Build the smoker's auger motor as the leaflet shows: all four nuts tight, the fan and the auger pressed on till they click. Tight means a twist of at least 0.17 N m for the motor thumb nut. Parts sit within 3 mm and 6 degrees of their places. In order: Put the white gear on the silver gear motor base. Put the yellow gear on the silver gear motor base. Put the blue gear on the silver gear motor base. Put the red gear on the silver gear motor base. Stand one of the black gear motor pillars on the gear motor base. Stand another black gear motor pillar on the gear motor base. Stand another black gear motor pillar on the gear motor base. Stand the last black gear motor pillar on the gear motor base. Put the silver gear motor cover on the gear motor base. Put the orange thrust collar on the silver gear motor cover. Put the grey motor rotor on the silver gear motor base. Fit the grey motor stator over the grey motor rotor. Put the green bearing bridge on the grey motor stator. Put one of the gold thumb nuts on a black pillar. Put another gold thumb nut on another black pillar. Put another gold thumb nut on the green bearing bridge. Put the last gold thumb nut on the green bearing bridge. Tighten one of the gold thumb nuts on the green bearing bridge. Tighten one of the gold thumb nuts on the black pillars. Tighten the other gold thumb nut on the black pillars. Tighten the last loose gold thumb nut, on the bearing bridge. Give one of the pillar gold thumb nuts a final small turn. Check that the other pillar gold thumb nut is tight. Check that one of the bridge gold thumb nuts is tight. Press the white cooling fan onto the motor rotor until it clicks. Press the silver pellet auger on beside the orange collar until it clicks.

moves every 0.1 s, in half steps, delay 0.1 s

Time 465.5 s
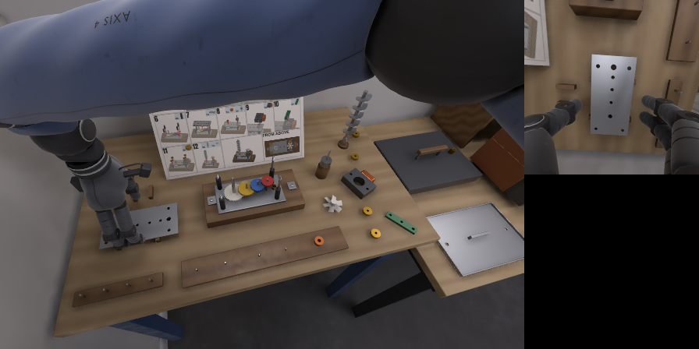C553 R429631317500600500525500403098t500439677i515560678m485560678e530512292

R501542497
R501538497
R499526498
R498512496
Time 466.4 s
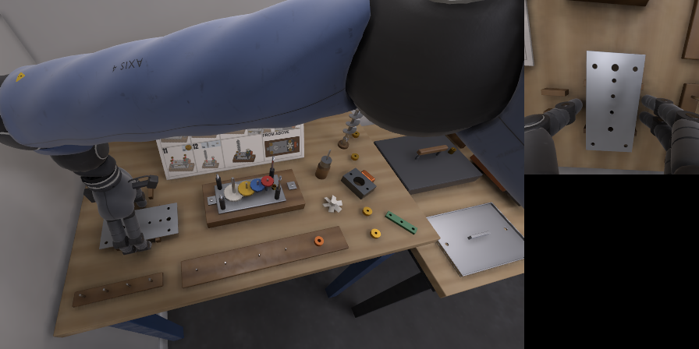C553 R429641317500600500525500403098t500439677i515560678m485560678e529519291

hold
Ri500496500m500495500
Ri500495500m500495500
Rm500495500
Rt500502500i500495500m500499500
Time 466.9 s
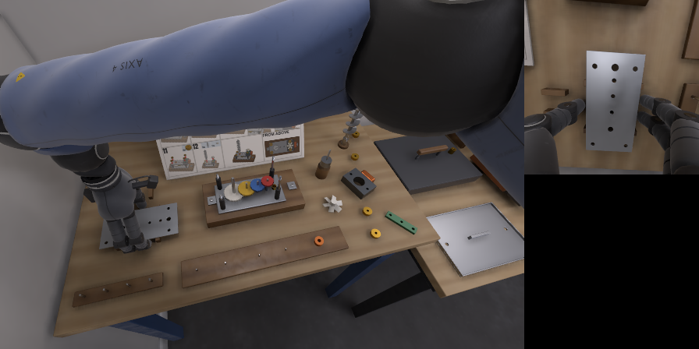C553 R429641317500600500525500403089t500444677i515555678m485555678e529519291

Rt500503500i500495500m500501500
Rt500499500i500500499
Rt500508499i500494499m500492499
Rt500518498i500486499m500484499
Rt500527496i500480498m500479498
hold
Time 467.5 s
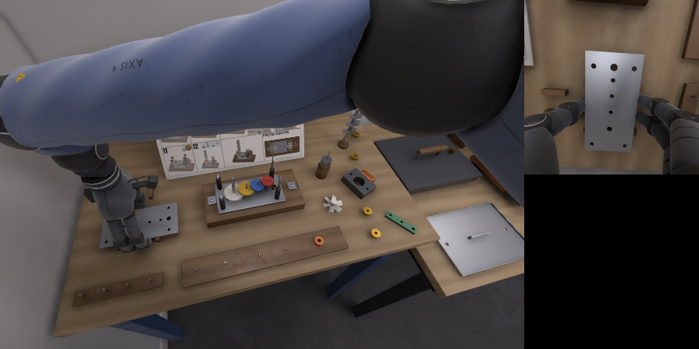C553 R429641317500600500525500403083t500446676i515551678m485551678e529519291

Rt500528496i500478498m500479498
R499494498
R504482498t500527496
R510464498m500479497
R533442505
R568426515t500526494i500479496m500479496
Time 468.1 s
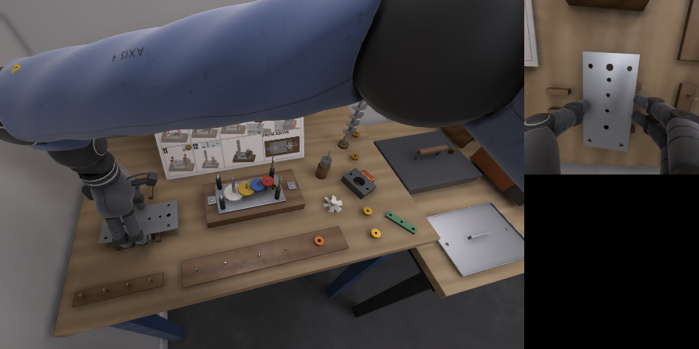C553 R430638317500600500525500403067t500455676i515544678m485544678e531516292

R595416525e591430545
R607420528e596414538
R613428530e601422533
R616434533
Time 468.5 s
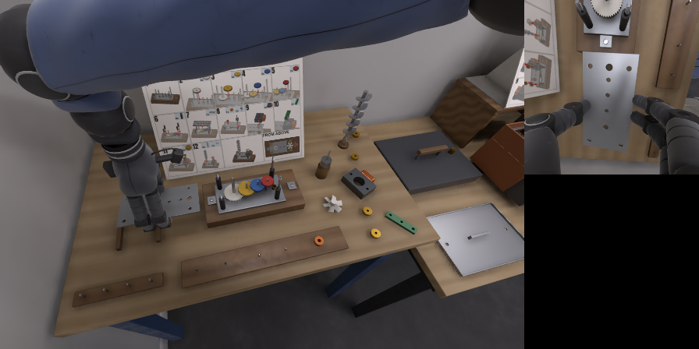C553 R447622322500600500525500403067t500454676i515543678m485543677e550501301

R617442535
R619450540
R619458545e601472520
R618470547e597478515
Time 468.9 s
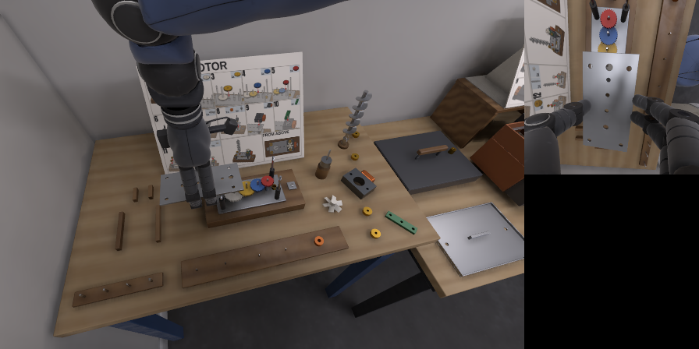C553 R473610330500600500525500403067t500454676i515543678m485543677e575490308

R600488540e580492512
R569508530
R534514517
R511506506
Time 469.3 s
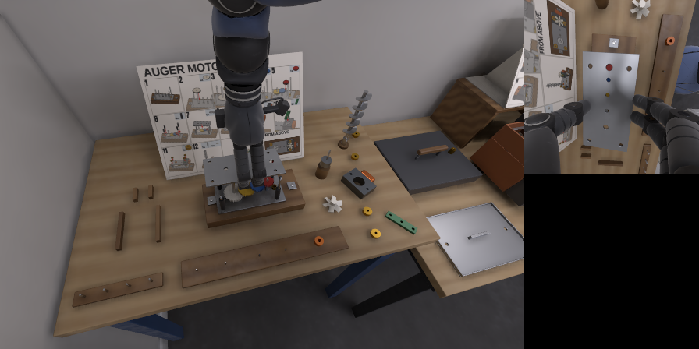C553 R494608338500600500525500403067t500454676i515543678m485543677e594487310

hold
hold
R500496496
hold
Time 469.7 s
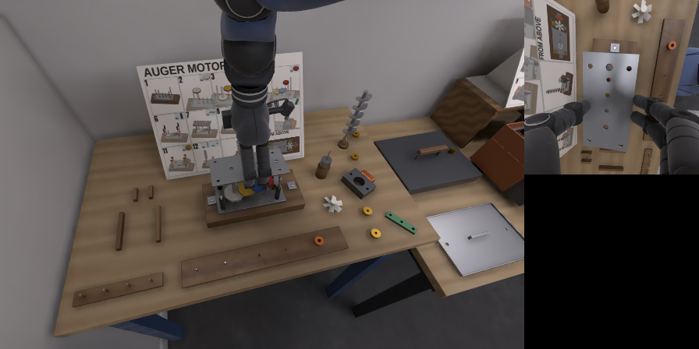C553 R496609339500600499525499403067t500454676i515543678m485543677e595488311

hold
hold
hold
R499496492507500501500
R501494487514500502500
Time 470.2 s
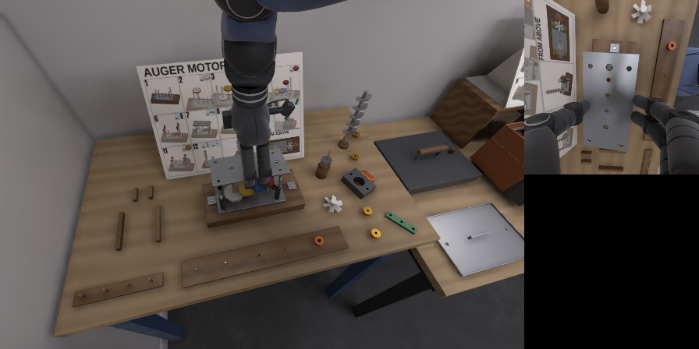C553 R496610339500600499525499403067t500454676i515543678m485543677e595488311

R502492481517500503500
R501492482515502504500
R500494489510500502500
hold
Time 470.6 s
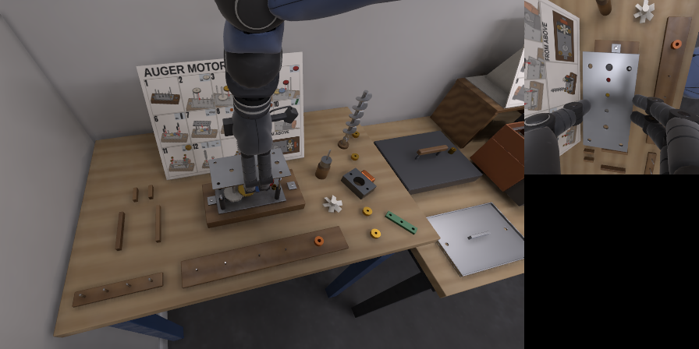C553 R496609337498599510524510403067t500454676i515543678m485543677e598486310

R498496496500500500500
hold
R501496497
R501498497
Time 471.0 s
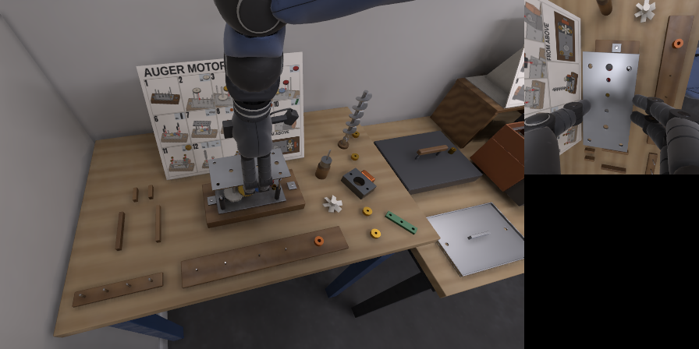C553 R496609337498599512524512404067t500454676i515543678m485543677e599486310

R502502495
R500506496
R499508498
R499508498
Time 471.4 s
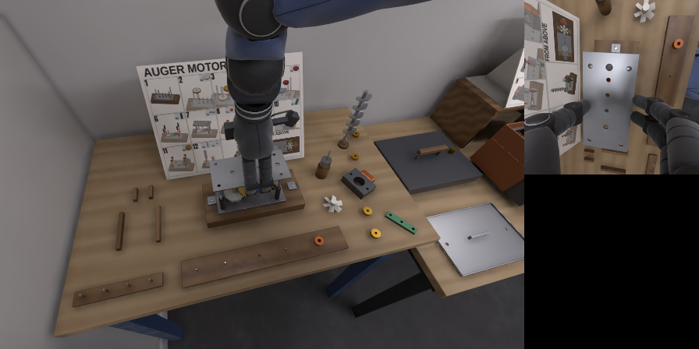C553 R496610337498599512524512404067t500454676i515543678m485543677e599486311

R500508496
R500506496
R499506498
R499508498
